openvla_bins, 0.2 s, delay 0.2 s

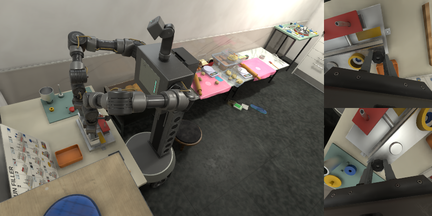R -511 27 1269, -17 68 71, 0 72 -69, 29. L -406 157 1167, -17 68 71, 11 73 -68, 29. Base. Camera 1118, 17 -69 -71

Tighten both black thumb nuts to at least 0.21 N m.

128 128 128 114 184 186 0 128 128 128 114 182 184 0 128 128 128
